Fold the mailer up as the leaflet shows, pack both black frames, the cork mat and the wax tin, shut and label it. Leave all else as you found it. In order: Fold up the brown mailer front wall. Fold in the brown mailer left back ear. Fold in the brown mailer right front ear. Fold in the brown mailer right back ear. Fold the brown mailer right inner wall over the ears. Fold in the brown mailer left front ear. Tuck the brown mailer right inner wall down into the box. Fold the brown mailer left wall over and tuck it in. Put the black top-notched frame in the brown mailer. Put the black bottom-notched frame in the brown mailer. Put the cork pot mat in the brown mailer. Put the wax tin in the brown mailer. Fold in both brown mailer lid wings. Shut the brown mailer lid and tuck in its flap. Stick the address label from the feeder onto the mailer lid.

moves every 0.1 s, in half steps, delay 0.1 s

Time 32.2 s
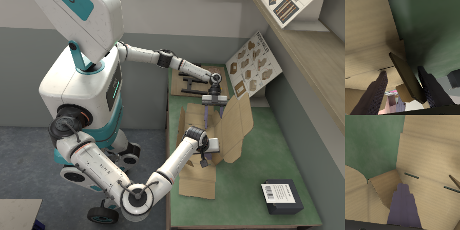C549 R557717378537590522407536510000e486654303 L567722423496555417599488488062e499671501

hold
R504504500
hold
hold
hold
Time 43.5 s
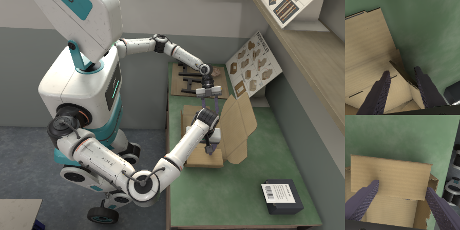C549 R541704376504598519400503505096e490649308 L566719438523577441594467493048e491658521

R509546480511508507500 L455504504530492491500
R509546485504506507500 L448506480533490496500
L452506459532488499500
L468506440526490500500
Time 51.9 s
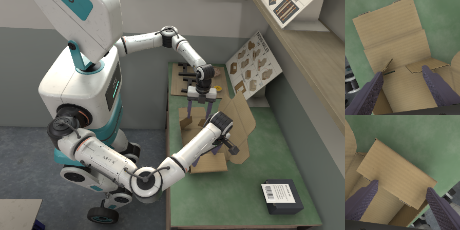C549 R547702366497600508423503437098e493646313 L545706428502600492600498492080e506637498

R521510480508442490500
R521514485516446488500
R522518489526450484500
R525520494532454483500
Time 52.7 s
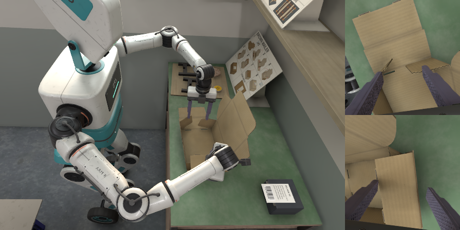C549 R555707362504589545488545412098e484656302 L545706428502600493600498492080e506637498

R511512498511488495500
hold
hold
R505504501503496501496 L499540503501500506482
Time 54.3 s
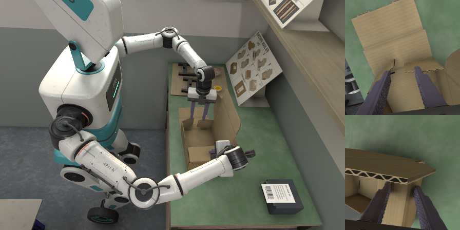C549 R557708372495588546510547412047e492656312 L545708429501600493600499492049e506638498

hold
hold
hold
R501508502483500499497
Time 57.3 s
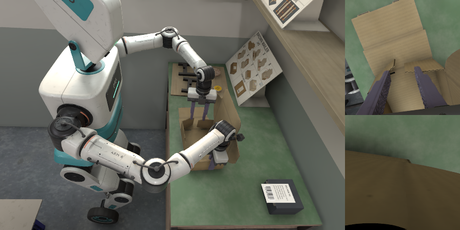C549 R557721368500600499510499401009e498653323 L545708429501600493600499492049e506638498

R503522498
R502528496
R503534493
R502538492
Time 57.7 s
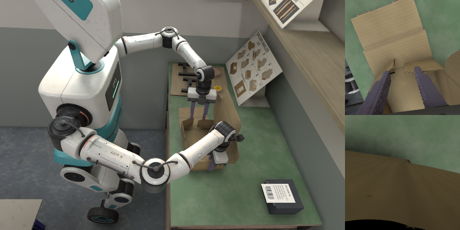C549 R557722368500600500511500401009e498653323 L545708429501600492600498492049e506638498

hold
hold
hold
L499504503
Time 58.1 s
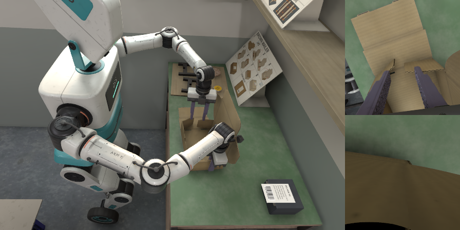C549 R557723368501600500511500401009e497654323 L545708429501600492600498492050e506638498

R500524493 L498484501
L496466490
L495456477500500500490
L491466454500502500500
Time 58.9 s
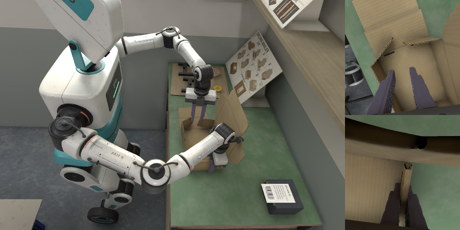C549 R557724368500600500511500401009e497654323 L541698411509599488598489483020e508633488

L497504399477540458491
L499506402477540458500
L496506402477542458492
L496506402477542458500
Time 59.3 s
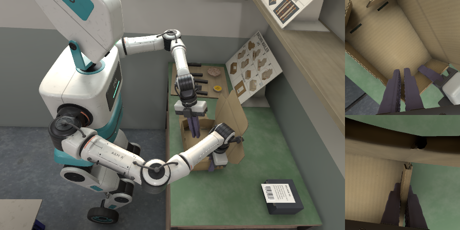C549 R557724368500600500511500401009e497654323 L540699388532588466580456460000e509637485

L496506404478540457500e504528488
L498506419480536463500e503530486
L496512437485528472500e503532489
Re499504498 L501524464491516485500
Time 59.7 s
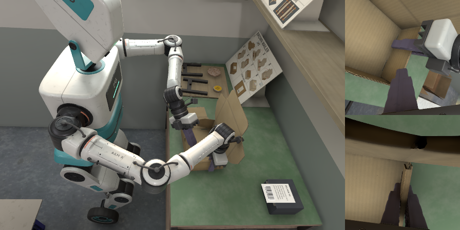C549 R557724368500600500511500401009e497654323 L538700369543570443550429450000e510643481

L503532486497506495500
L504532500
L503532501
L503536501
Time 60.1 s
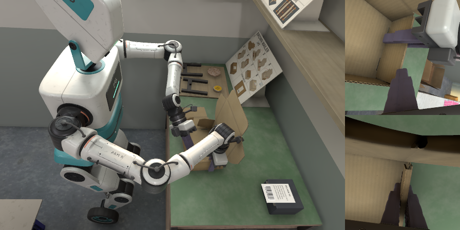C549 R558724368500600500511500401009e497653323 L538704366544566439543425450000e509647481

L503544501
hold
hold
L504542502
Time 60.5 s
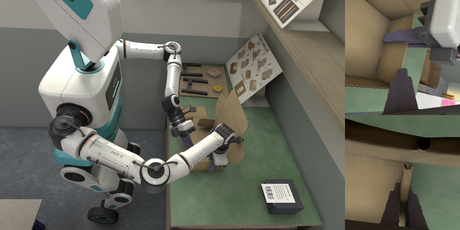C549 R558724368500600501511501401009e497654323 L538705366544564437542423451000e509649482

hold
hold
L504542502508498505500
hold
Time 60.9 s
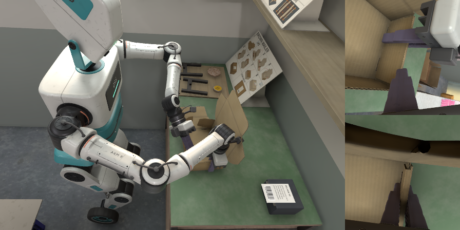C549 R558724368500600501511501401009e497654323 L538705366544564437542423451000e509649482

hold
L504542502503498505500
L502544503498498504500
L504546502495498503500
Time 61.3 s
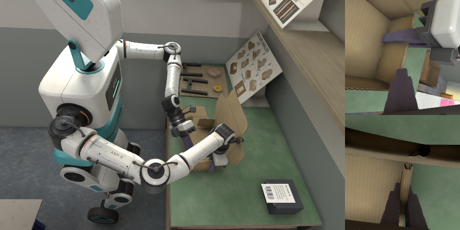C549 R558724368500600501511501401009e497654322 L538705366544562435541422454000e509652484

L504550502495498503500
L504552502496498505500
L502552503499498505500
hold
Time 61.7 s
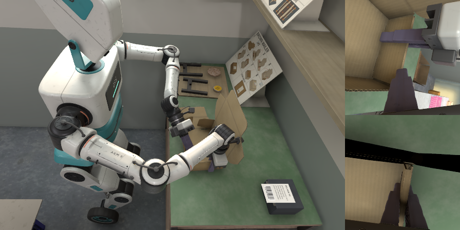C549 R558725368500600501511501401009e497654322 L538705366545554429540416462000e507659489

L504552502
L504552502
hold
R500514496498500501496 L504548502
R500516496 L504532502
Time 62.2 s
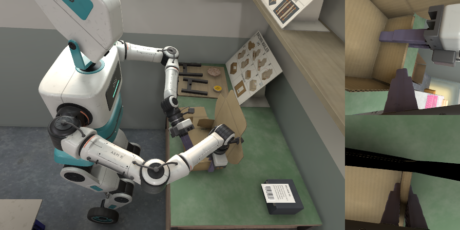C549 R558725368500600501511501401009e497654322 L538705366545553428540416464000e507659489

R501520497 L504514502511498507510
R501524497 L503492505509498506507
R502528499 L502472508507498503514
L503470524506494506500e503458512
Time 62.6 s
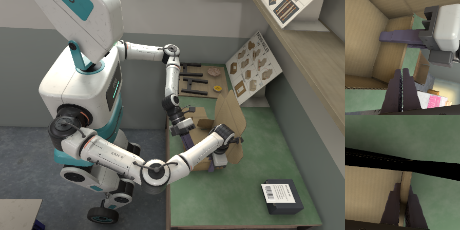C549 R558725368500600501511501401009e497654323 L538702367544557431542419460010e508654488

L504480542506490510515e498462524
L504492568508486516500e491464547
L504494591508482521510e484462559
L506494609510478524500
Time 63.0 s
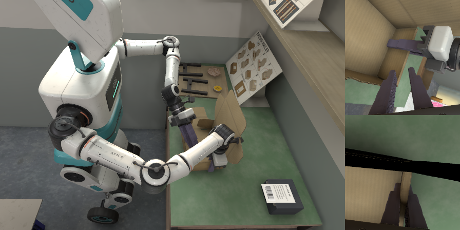C549 R558725368501600501511500401009e497654323 L538698381544565438555426462035e506646498

L505496616513474529508
L510500616516470535500
L513502614518466541508
L514506604520462544500e484460524
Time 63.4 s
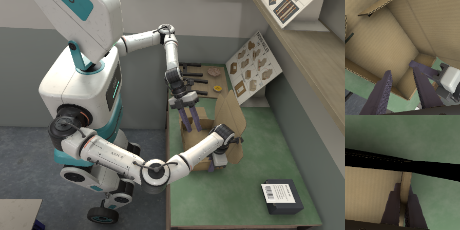C549 R558725368501600500511500401009e497654323 L539697407538581455579446470051e500638510

L515508594520460544509
L516510588520460544500
L517512586520460544500
L516514579520464540500
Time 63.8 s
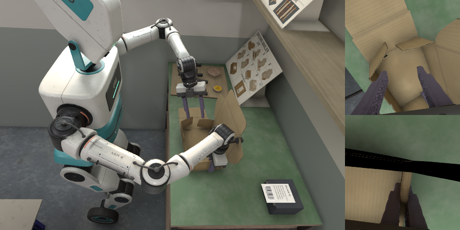C549 R558725368501600500511500401009e497654323 L542699427519595476597479492060e499633511

L514518569517468536500
L511530549513476525500
L509546530508486516500
L506562513
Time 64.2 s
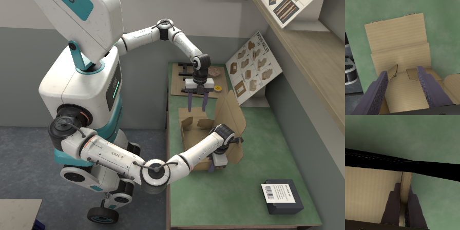C549 R558725368501600500511500401009e497654323 L543704438502599487600499509060e501635509

L504572500
L505560485
L506540471
L507522454
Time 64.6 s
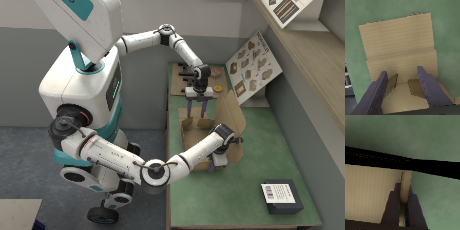C549 R558725368501600500511500401009e497654323 L544716435501599488600500509060e502641506

L509510438500498500515
L509502431
L509502434500500500540e518494445
L509502445500500500540
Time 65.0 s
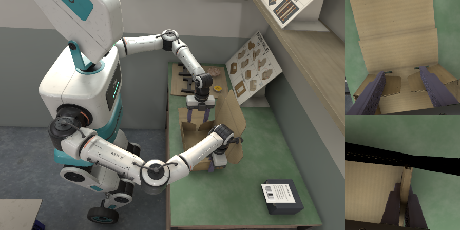C549 R558725368501600501511500401009e497654322 L545717422501599488600500510092e507641494

L506502456500500500536
L504502467
R500528500 L501502478
L501504486
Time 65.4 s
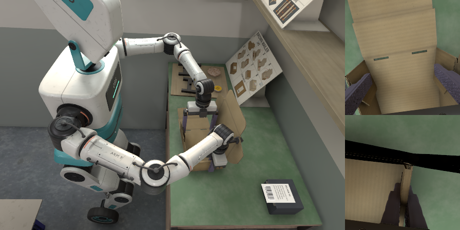C549 R558725368502600500512500401009e497654322 L545717415501599489600500510127e509641487

L502504492
L508504498
L513504502498500501490
L511504503498500501490
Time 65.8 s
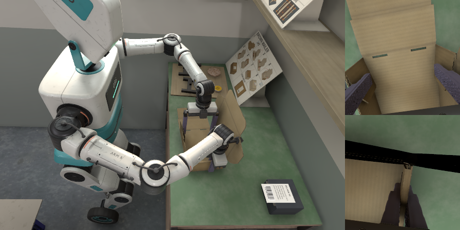C549 R558725368502600501511500401009e497654322 L546717414501599488600500509127e509641487

L507504507500500500490
L502504522
L497504542
L493504558500500500490
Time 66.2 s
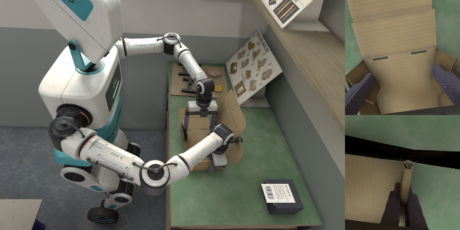C549 R558725368502600501511500401009e497654322 L546717419502599488600499509117e508641491

L494504571501500502460
L493504581501500502460
L494504586504502502460
L495508592507504503460
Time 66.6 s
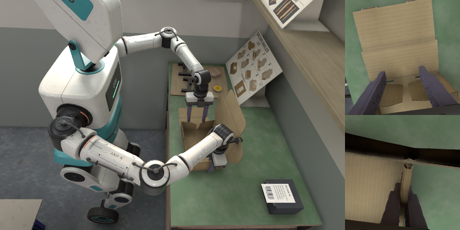C549 R558725368502600501511500401009e497654322 L544717436502599489600499509047e502641506

L497510598509506504469
L495512604511508503500
L495512604511508503500e464490552
L497512591509506504500
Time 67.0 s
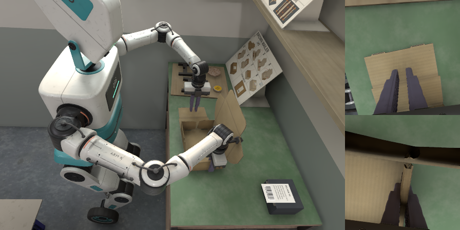C549 R558725368503600501511500401009e497654322 L542719459500600496600500503016e495640518

L498512569508504502500
L499516545505504501500
L500524523504502502500
L504530507
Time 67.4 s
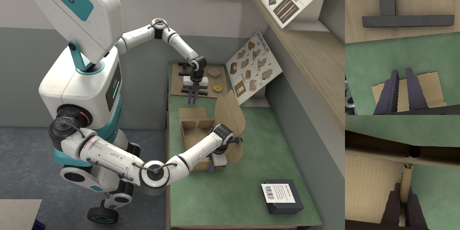C549 R558725368503600501511501401009e497654322 L541722470499600499600501501016e491641523

L504532495
L504522488
L506510482
L506508475
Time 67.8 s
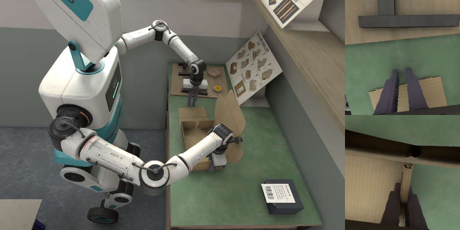C549 R558725368503600501511500401009e497654322 L541726469499600501600501501015e493642521

L505508474
L503508482
L502508485
hold
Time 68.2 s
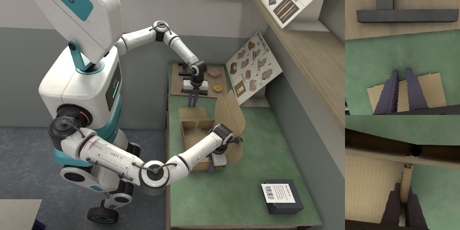C549 R558725368503600501511500401009e497654322 L542726467499600502600501502015e494642520

hold
L503502486497502483500
L503494486498500466500
L502490485498494462500
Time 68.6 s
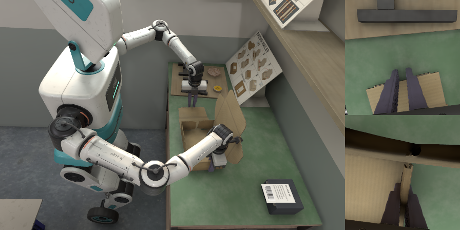C549 R558725368503600501511500401009e497654322 L541725467512599503599488502015e491641524

L504486484495486465500
L507486484479474478500
L508490486462468491500
L509494485444480501500
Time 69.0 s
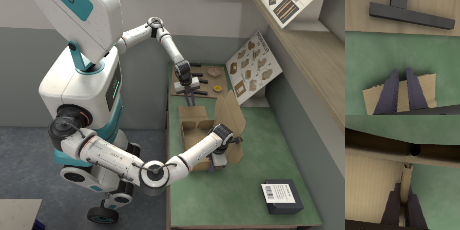C549 R558725368503600501511500401009e497654321 L541723467529596495594473523016e483642531

R497528499498500508500 L511492479432496508500
R497528499 L515488470431506509500
L517486459436510506516e466518521
L519482439453510496500
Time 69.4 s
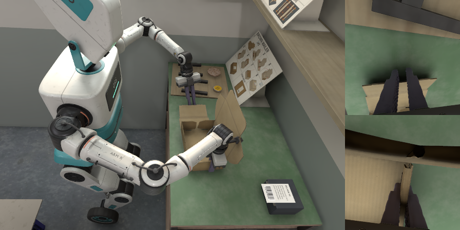C549 R558725367503600500510500401009e497654322 L543720463522584451595493529016e470647540

L512484424476510487522
L496476425503512477500
L483466430523516472525
L485458437527530472500
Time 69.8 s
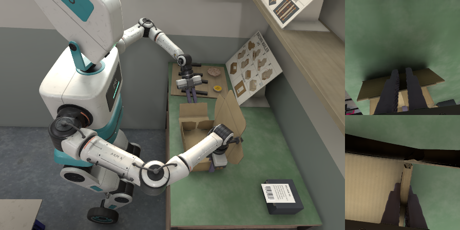C549 R558725367503600500511500401009e497654322 L542715449528580447596479520016e473646538

L497458448528546476528
L504462465524556481500
L506468471521560485500
L510478478518560484500
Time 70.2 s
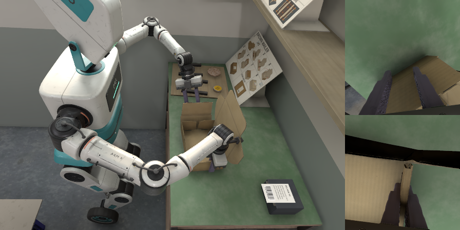C549 R558725367503600500511500401009e497654322 L541706440522586453591464477044e482642532

L512484481516558483500
L511492487512548486500e525488475
L508494490507536489500
L507500496503518493500
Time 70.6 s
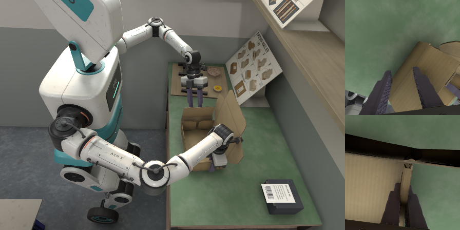C549 R558725368503600500511500401009e497654322 L543703437514588455572459443044e488640527

L504502500502506499500
hold
hold
L506502494502508496500
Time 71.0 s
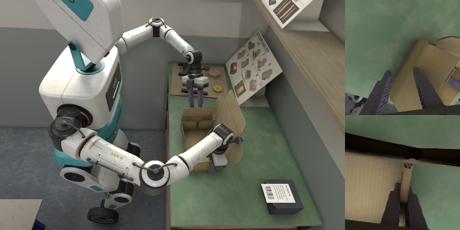C549 R558725368503600500511500401009e497654322 L543703437513588455570459441044e488640526

L511502491504520491500
L515502486504532488500
L519502481508540486500
L520502476508544483500
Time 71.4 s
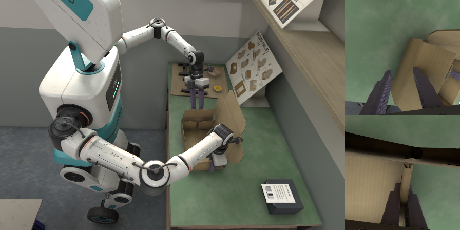C549 R558725368503600500511500401009e497654322 L546703434512589456551456426044e491640523

L523504472506544482500
L526504473504540484500
L526504473502536485500
L520508467496530490500
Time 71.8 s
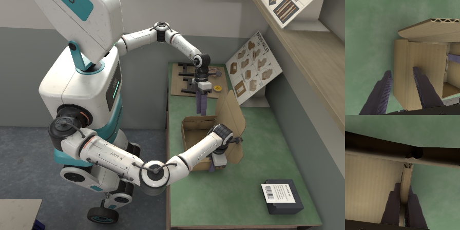C549 R558725368503600501510500400009e497654322 L550703429509589456520455413043e496642516

L512514462492522495503
L507520465496512498503
L506524471505504501500
L505528481531500505500
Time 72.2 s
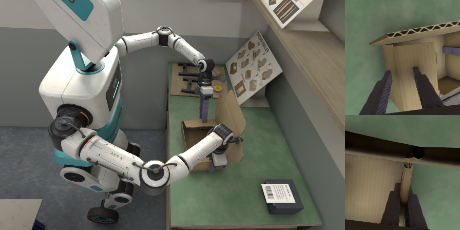C549 R558725368504600500511500401009e497654322 L551706422505589454509454412045e500644510

L503530489553498505500e545450397
L504532495560498506496e540452382
L504536502557498505494e530476383
L503540505537498503500
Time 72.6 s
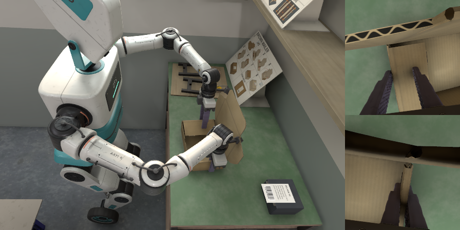C549 R558725368503600501511500401009e497654322 L551711421501600492510492401040e508636487

L504542507517498501500
L502546508
L501542506501500502481
L502528511
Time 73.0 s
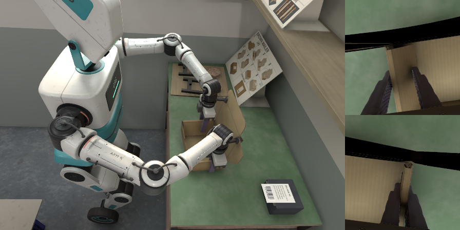C549 R558725368503600501511500401009e497654322 L551718423500600500511500401025e509639483

L502520508500500500490
L500520512500498500490
L500520516503500501490
L501522513504500500490
